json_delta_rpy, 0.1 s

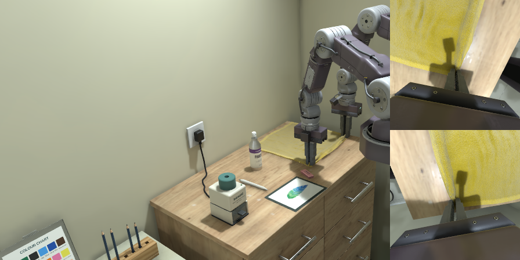R 428 -286 15, 1 0 -100, 100 4 1, 8. L 421 1 16, 0 0 -100, -100 -4 0, 5. Camera -308 1177 762, 70 -60 -39, -68 -72 -12

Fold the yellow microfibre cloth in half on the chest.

{"right": {"position": {"x": -1.2, "y": 0.4, "z": 13.9}, "grip": 0.06}, "left": {"position": {"x": -1.7, "y": -0.9, "z": 14.7}, "grip": 0.04}}
